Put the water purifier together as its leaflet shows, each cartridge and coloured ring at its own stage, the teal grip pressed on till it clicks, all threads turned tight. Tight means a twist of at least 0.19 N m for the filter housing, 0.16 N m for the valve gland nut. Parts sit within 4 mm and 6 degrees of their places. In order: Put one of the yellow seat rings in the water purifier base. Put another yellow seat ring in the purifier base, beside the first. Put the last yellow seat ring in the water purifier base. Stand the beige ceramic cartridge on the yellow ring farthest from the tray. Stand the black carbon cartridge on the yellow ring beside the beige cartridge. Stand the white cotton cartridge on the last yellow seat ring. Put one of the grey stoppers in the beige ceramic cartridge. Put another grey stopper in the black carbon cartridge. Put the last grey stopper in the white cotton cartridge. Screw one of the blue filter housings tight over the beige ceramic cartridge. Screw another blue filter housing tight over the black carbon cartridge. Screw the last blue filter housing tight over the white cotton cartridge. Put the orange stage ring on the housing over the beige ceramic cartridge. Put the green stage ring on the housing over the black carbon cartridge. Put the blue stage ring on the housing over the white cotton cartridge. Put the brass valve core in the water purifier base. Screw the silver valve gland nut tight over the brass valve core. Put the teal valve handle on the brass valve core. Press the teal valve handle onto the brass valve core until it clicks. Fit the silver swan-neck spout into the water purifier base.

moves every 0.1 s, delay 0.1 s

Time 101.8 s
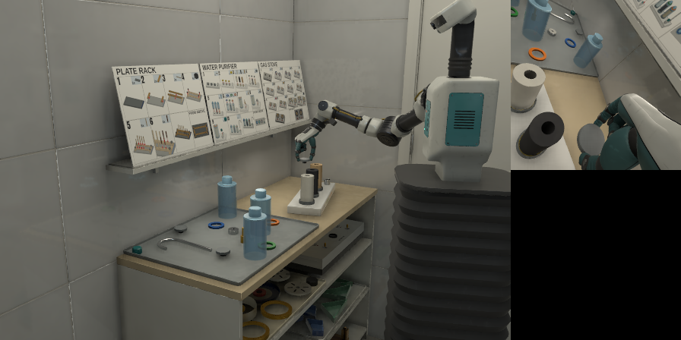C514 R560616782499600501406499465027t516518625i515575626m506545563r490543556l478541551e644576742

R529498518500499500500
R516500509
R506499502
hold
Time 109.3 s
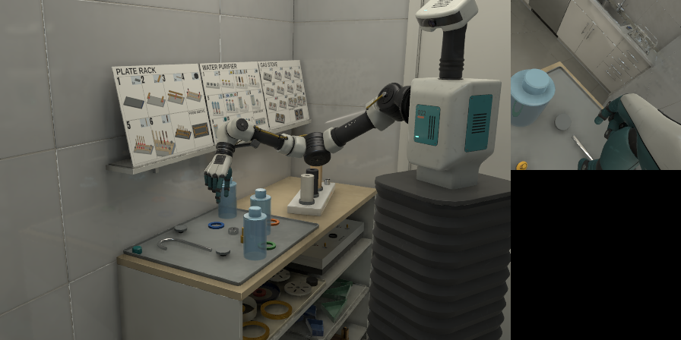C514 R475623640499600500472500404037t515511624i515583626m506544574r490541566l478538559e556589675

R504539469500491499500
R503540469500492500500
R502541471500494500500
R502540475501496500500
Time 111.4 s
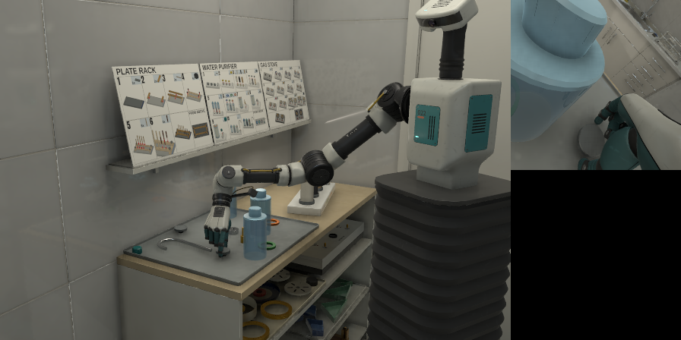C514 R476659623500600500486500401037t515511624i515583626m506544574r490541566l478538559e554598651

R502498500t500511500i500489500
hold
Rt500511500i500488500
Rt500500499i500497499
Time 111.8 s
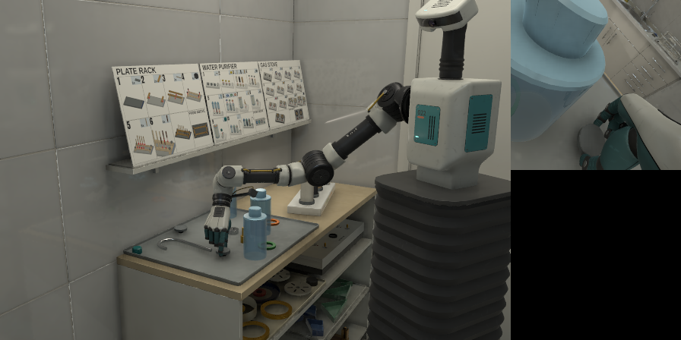C514 R476659623500600500486500401028t515518625i515576626m506544574r490541566l478538559e554598651

Rt500504499i501493499m500500499r500500499l501501499
Rt501509498i502489498m500500497r500500497l501501498
Rt501512498i501489498l501501497
Rt501513498i501488498m500500497r500500497
Rm500500497r500500497l500500498
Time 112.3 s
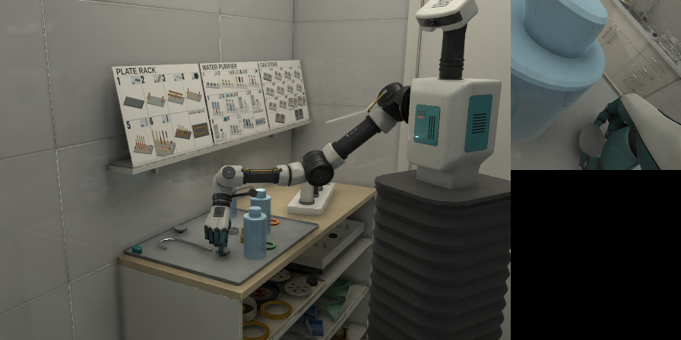C514 R476659623500600500486500401027t515517624i515575625m506544571r490541563l479540557e554598651

Rm500500497r500500497l500500498
Rm500500497r500500497l500500498
R502496499
R502488499m500500497r500501497l500501498
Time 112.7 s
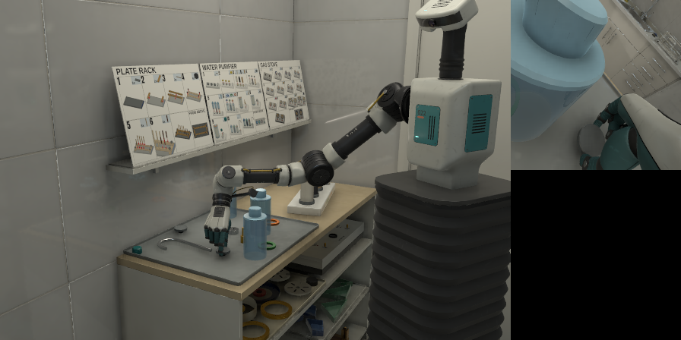C514 R476659623500600500486500401027t515517624i515575625m506544568r490540560l479540554e554598651

R501477500
R501463500
R501452500m500501497r500501498l500501498
R501443499
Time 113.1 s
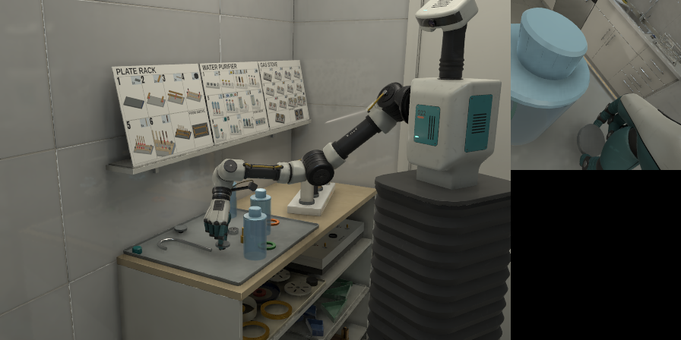C514 R475649623500600500486500401027t515517624i515575625m506544565r490541558l478541553e555598656

R500439499
R498438498r499501499
R497440498
R497450497500500500500
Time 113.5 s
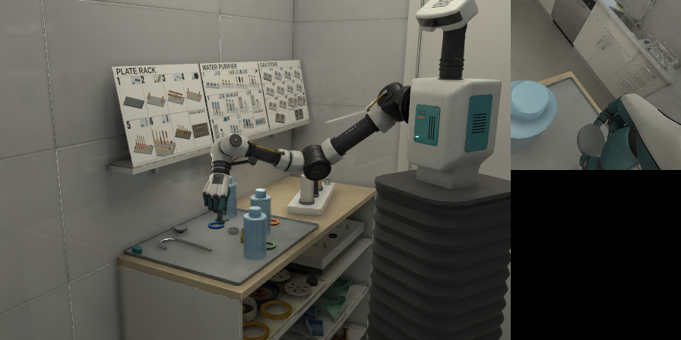C514 R475626622500600500486500401028t515517624i515575625m506545563r490542556l478541551e551592659

R499462498
R501478499
R501490500
hold
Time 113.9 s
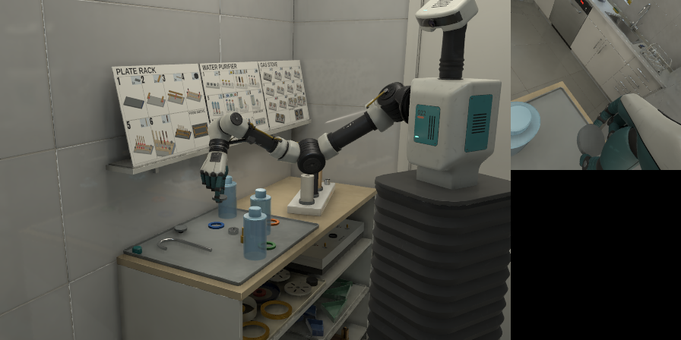C514 R474613622500600500486500401028t515517624i515575625m506545563r490543556l478541551e549589659

hold
hold
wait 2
B500500496
B501499487
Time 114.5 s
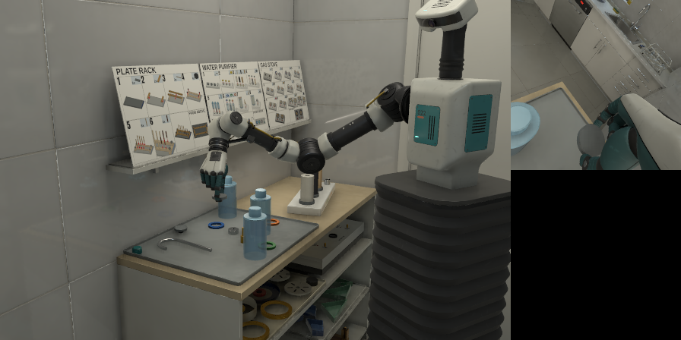C514 R474613622500600500485500401028t515517624i515575625m506545563r490543556l478541551e549589659

R502498500 B502499477
B503499467
B503498458
B503497450
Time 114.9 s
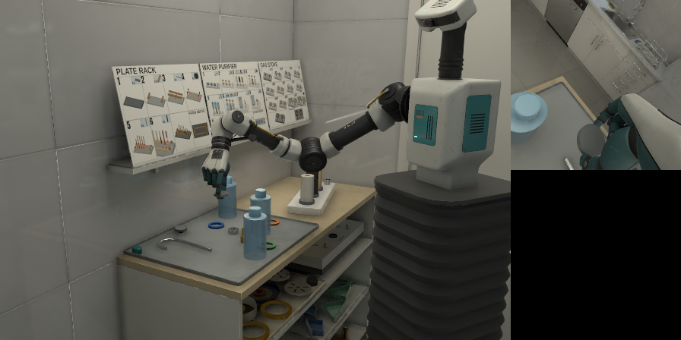C514 R475613635500600500478500402028t515517624i515575625m506545563r490543556l478541551e553589667

B504497442
B505497436
B505496430
B505496425
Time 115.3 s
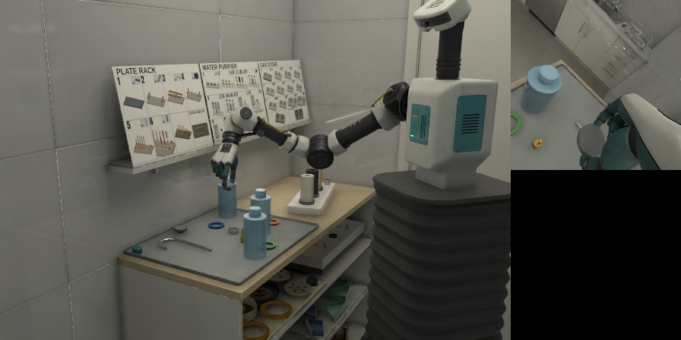C514 R481613663500600500461500408028t515517624i515575625m506545563r490543556l478541551e565589682

B505496420
B506496417
B506495415
B506495417
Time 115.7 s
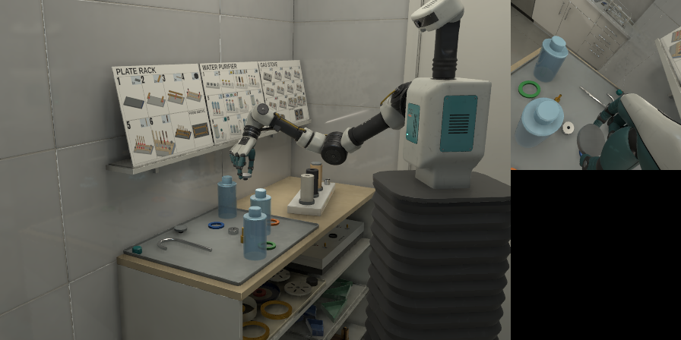C514 R497613699500600500441500420028t515517624i515575625m506545563r490543556l478541551e583589698

B506496418
B506496419
B505496421
B505496425
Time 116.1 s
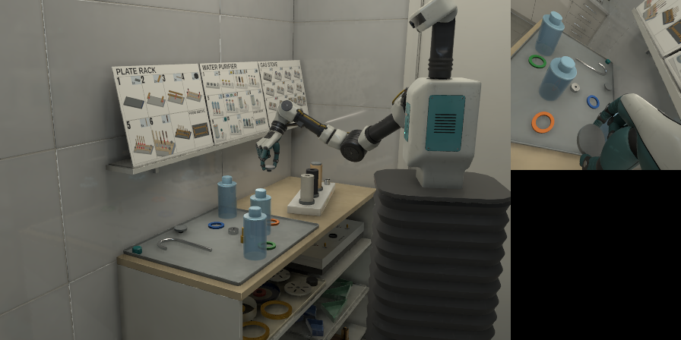C514 R522613730500600500423500436028t515517624i515575625m506545563r490543556l478541551e605589708

B505497432
B504497437
B504497446
B503497453
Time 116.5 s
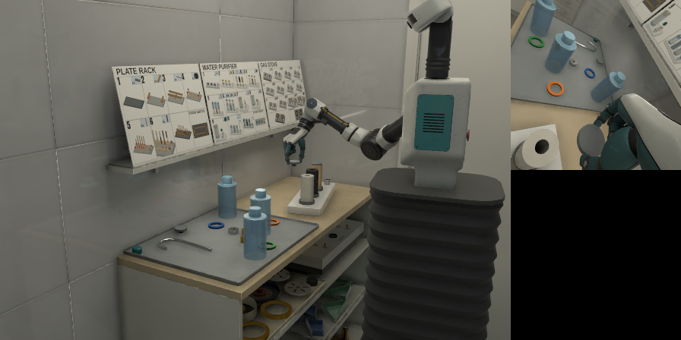C514 R547613751500600500412500452028t515517624i515575625m506545563r490543556l478541551e623589713

B503498462
B502499471
B502499481
B501499491
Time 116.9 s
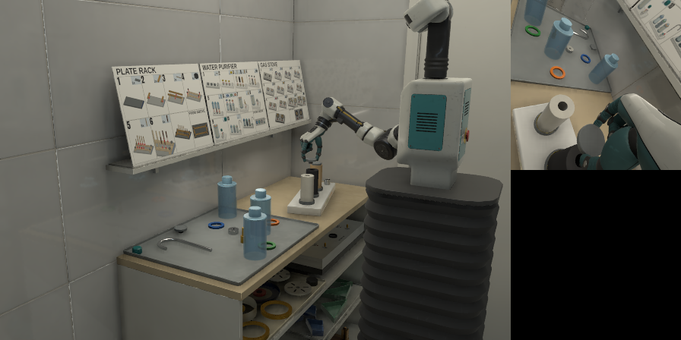C514 R562613760500600500408500462028t515517624i515575625m506545563r490543556l478541551e632589714

hold
hold
hold
R500498504
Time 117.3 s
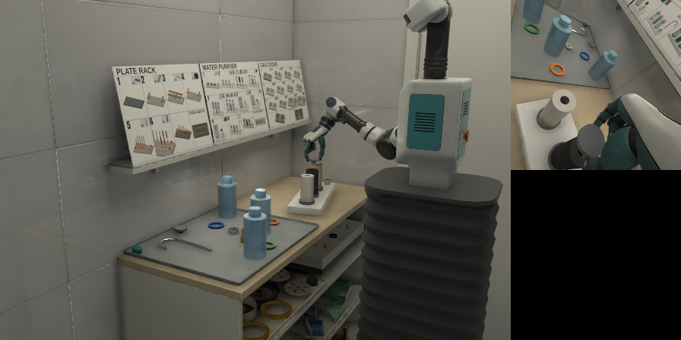C514 R563613760500600500407500462028t515517624i515575625m506545563r490543556l478541551e633589714

R499498509
R498502508
R498507503
R500506500
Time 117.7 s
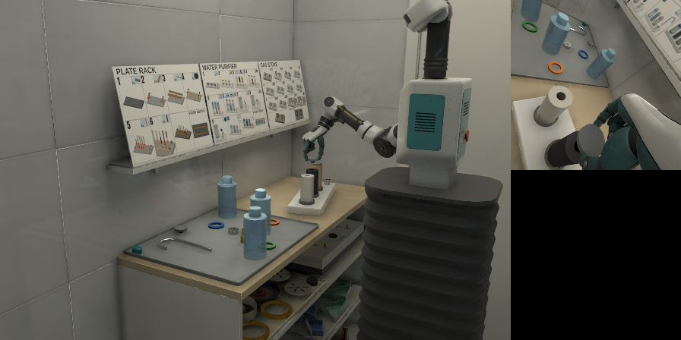C514 R562615763500600500407500462028t515517624i515575625m506545563r490543556l478541551e630587715

hold
hold
hold
hold
hold
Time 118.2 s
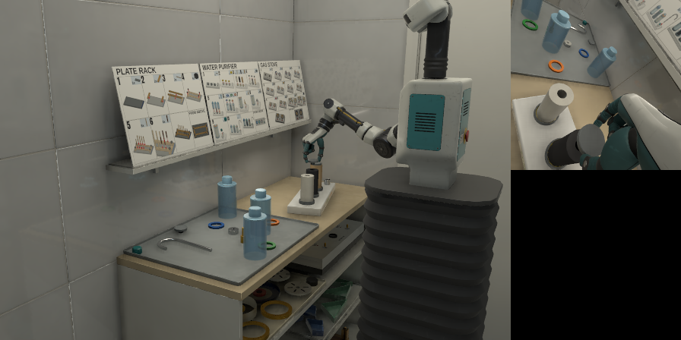C514 R562616764500600500407500462028t515517624i515575625m506545563r490543556l478541551e630588714

R500504499
R500509499501500500500
R500514499
R501513499
R500511498
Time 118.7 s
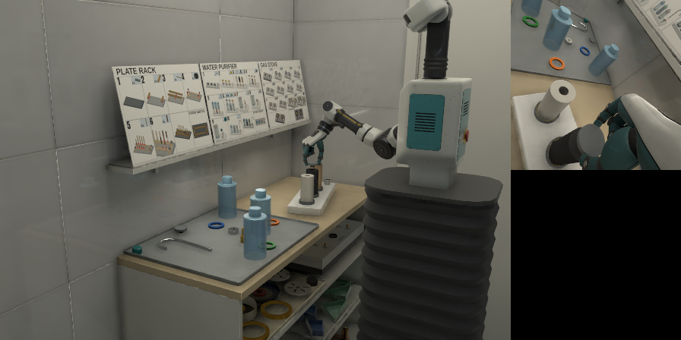C514 R562620764500600501407500462028t515517624i515575625m506545563r490543556l478541551e630589713

R500509498
R500505498
hold
hold
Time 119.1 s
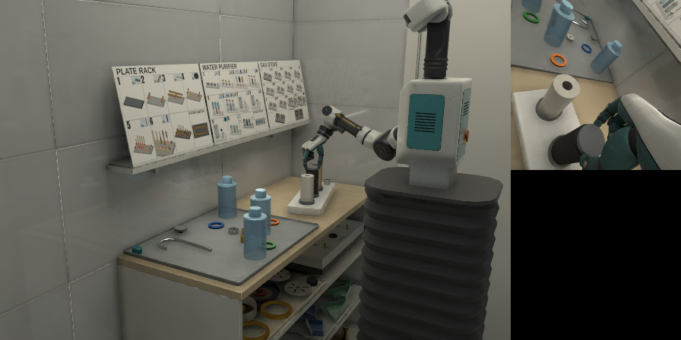C514 R562624764500600501407500462028t515517624i515575625m506545563r490543556l478541551e630590713

hold
Rt500506499i501494499
Rt501500500i500499500
Rt500498500i500502500
Rt500496500i500504500
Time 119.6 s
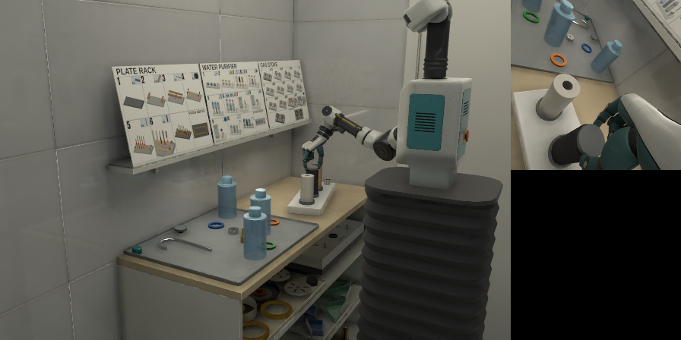C514 R562624764500600501407500462030t515516624i515576626m506545563r490543556l478541551e630590713

Rt500494500i500507500m500499503r500499502l500499501
Ri500506500m500499506r501497503l501497503
Rt500498500m500500507r500498506l501498505
Ri500501500m500500506r500499504
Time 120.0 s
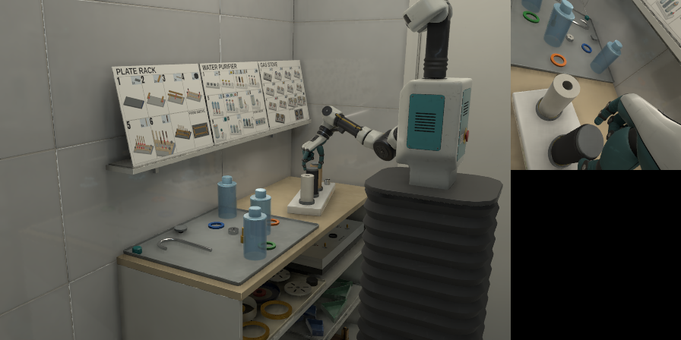C514 R562624764500600501407500462038t515511624i515583626m506544568r490540559l479539554e630590713

R500493498501501500500m500500506r500500503
R497484497502501501500r500500502l500501503
R490480494505503501500r500500502l500500504
R480483491510505501500r500500502
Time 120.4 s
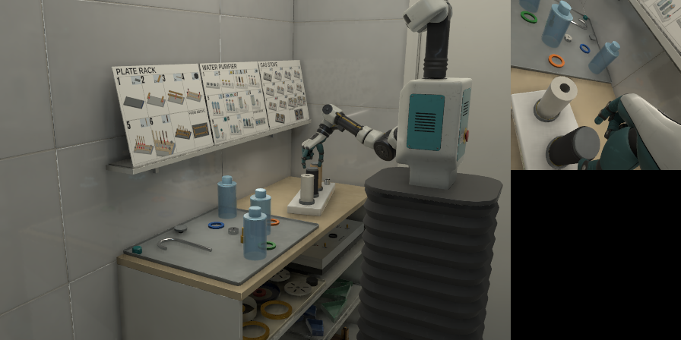C514 R561619764499600504407501464037t515511624i515583626m506544574r490540563l478540558e630590713

R474491485514507501500r500500502
R475495479516508502500r500500502
R482496472515509504500r500500502
R490494467514509506500
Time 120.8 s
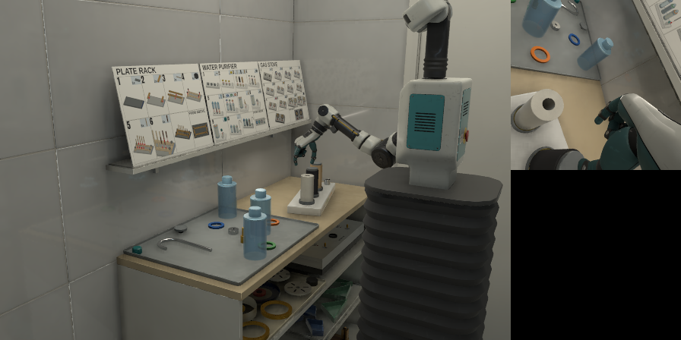C514 R551617757498597523403504475037t515511624i515583626m506544574r490540565l478539560e627599704

R497494466512508506500
R501495470510507505500
R501497479506504503500
R500498490
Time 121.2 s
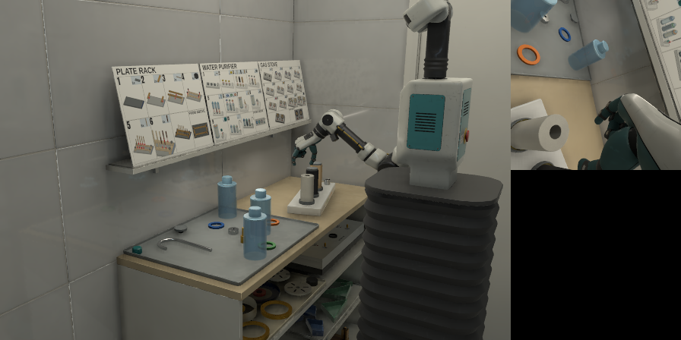C514 R551615746493593537401499485037t515511624i515583626m506544574r490540566l478539560e630610692

hold
R501499499500500500500
hold
hold
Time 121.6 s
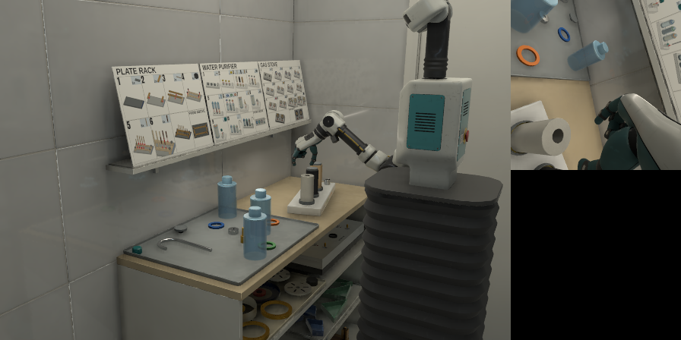C514 R551616746493593537401499485037t515511624i515583626m506544574r490540566l478539560e631610692

hold
B501501506
B503501517
B505502530
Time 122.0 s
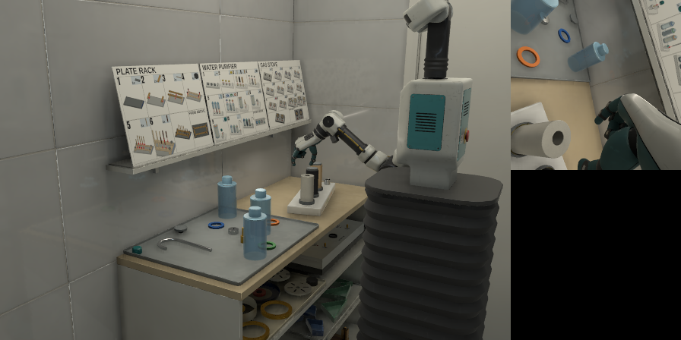C514 R548615744492593537402499483037t515511624i515583626m506544574r490540566l478539560e628610692

B507504542
B508505553
B510505562
B511506571
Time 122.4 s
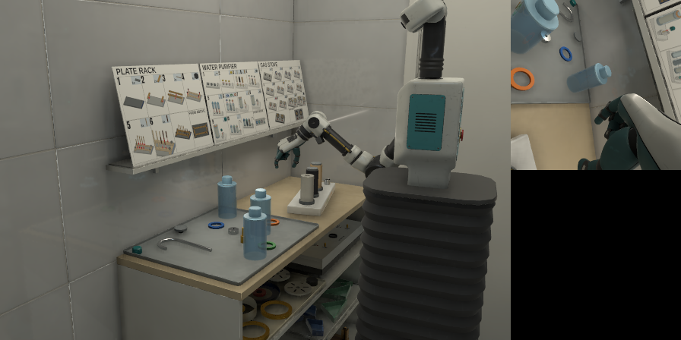C514 R525615731487593535405499468037t515511624i515583626m506544574r490540566l478539560e612610691

B512507575
B512507577
B513507580
R500498499 B512507578
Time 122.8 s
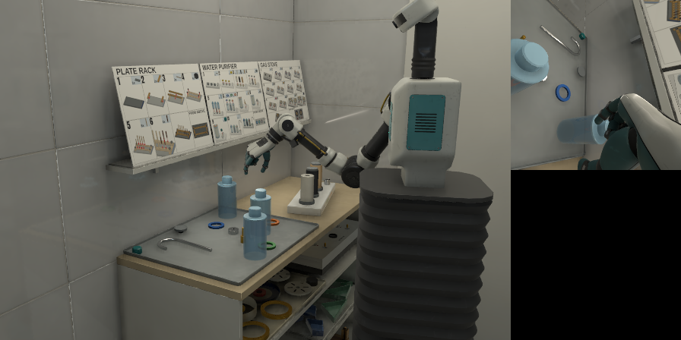C514 R493616704480593532415499448037t515511624i515583626m506544574r490540566l478539560e588610685

B511507574
B511507570
B510506563
B508505553
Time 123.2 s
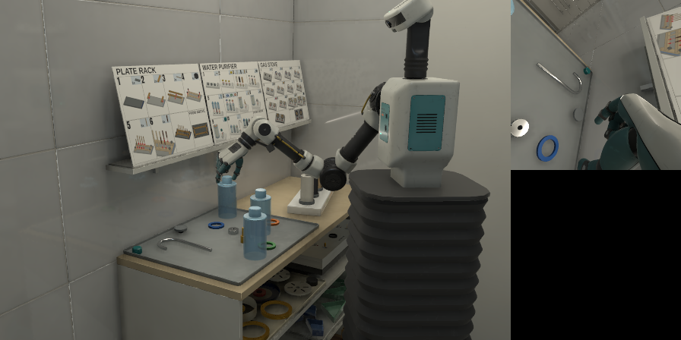C514 R471615675474593527427499432037t515511624i515583626m506544574r490540566l478539560e567610675

B507504542
B505502529
B503501517
hold
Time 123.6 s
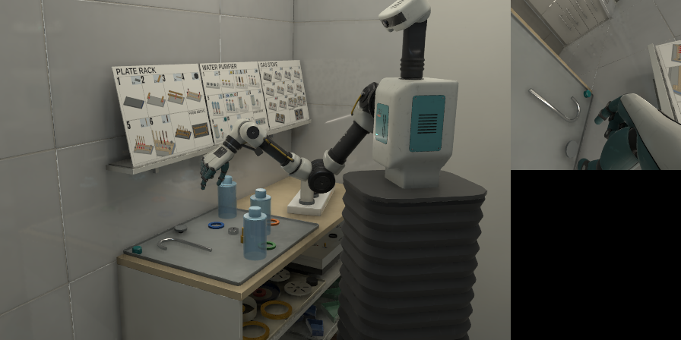C514 R463616660471593524434499425037t515511624i515583626m506544574r490540566l478539560e559610670

hold
hold
hold
hold
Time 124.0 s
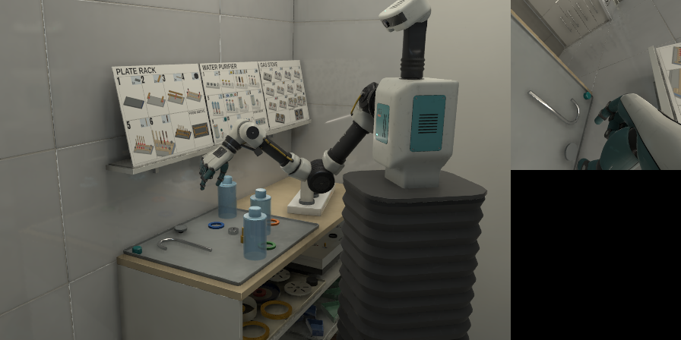C514 R463615660471593524434499425037t515511624i515583626m506544574r490540566l478539560e559610669

R499509499501502500500
R497521500503505501500
R492535501504508501500
R486541504505510502500
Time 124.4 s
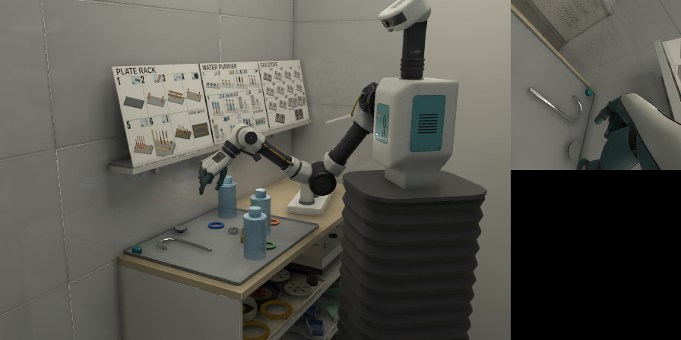C514 R461623660472592529429501429037t515511624i515583626m506544574r490540566l478539560e561612665

R478543508506511502500
R472539511506512503500
R464531515504511503500
R461523519503510504500
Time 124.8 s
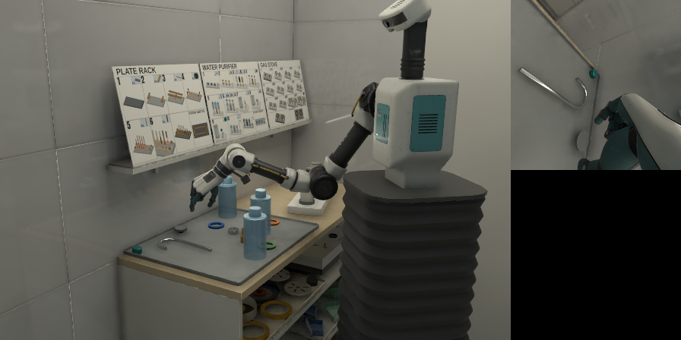C514 R451639665475589538419503441037t515511624i515583626m506544574r490540566l478539560e557612657

R459520521502509504500
R462520519502508504500
R473520513502506503500
R485518508
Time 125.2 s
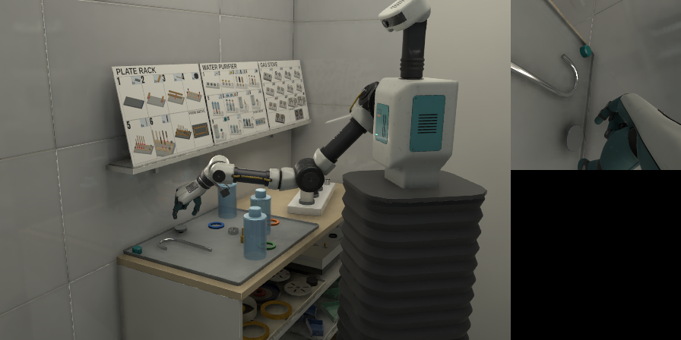C514 R436649673477587543413501450037t515511624i515583626m506544574r490540566l478539560e545603655

R494511503501501502500
hold
hold
hold
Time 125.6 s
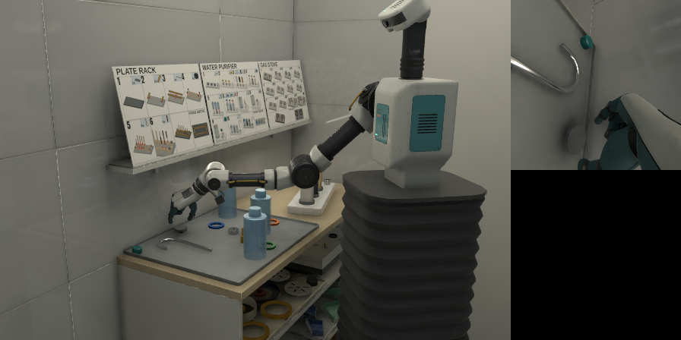C514 R434652674476586544413500451037t515511624i515583626m506544574r490540566l478539560e544602654

hold
hold
hold
R500498499
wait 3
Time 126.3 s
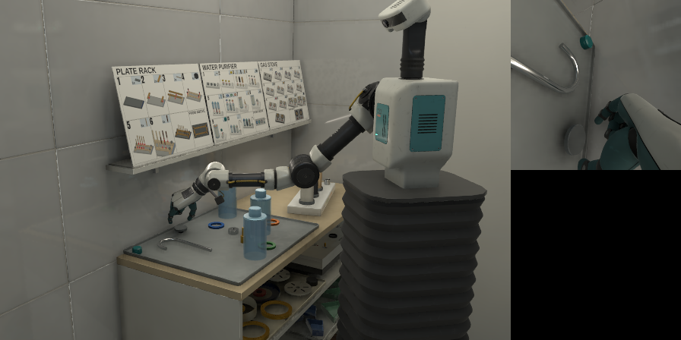C514 R433652674476586544413500451037t515511624i515583626m506544574r490540566l478539560e543601654

R502503500500501500500
R502508501
R502512500
R502511500
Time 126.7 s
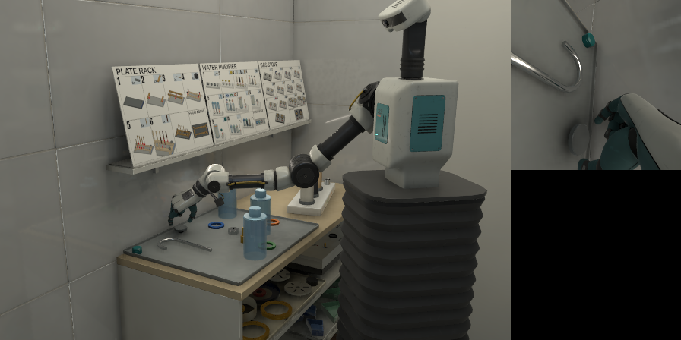C514 R434655674476587544412501452037t515511624i515583626m506544574r490540566l478539560e543601654

R502511499
R501509499
R501505499
hold
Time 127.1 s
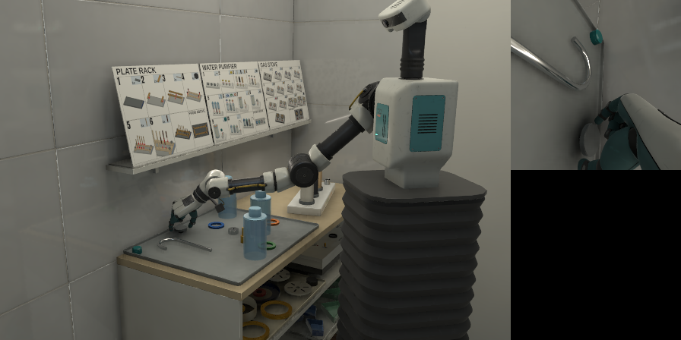C514 R434660674476587544413501452037t515511624i515583626m506544574r490540566l478539560e542600653

hold
Rt500506500i500494500
Rt500512500i500488500
Ri500488500
Rt500503500i500499500
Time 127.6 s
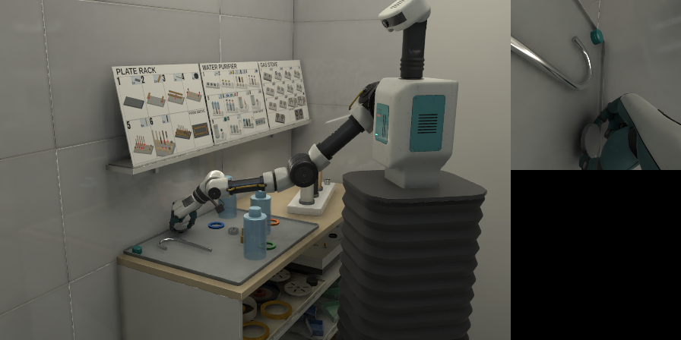C514 R434660674476586544413500452028t515517625i515576626m506544574r490540566l478539560e542600653

Ri501496499r500500499l501500499
Rt501506499i502491498m500500497r500500497l501500497
Rt501509499i502488498
Rt501510498i501490498m500500497r500500497
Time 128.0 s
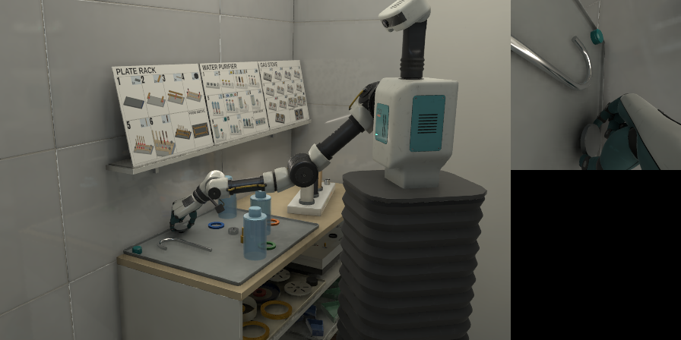C514 R434660674476586544413500452028t515517624i516575625m506544571r490540563l479539557e542600653

Rt501512498i501489498m500500497r500500497l501500497
Rm500500497
Rm500500497r500500497
Rm500500497r500500497l500500498
R501492499
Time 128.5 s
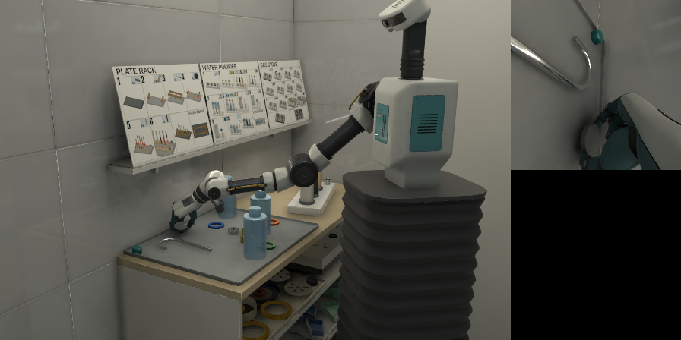C514 R434660674476586544413500452027t515517624i516575625m506544567r490540560l479539554e542600653

R501482499m500500497r500501497l500500498
R506472495499500501500
R515465488498500501500
R526464480497500501500m500501498r499501499l500501499
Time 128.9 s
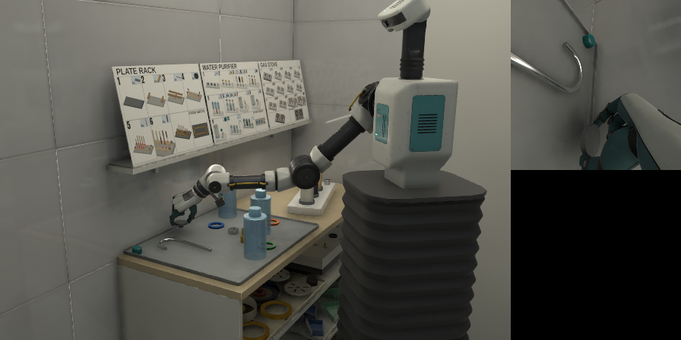C514 R436651672475587543413499451027t515517624i516575625m506544565r490541557l479539552e547604654

R535465474496500501500
R540467473496500501500
R538460481498500502500r500502499l500501499
R534452490500499502500
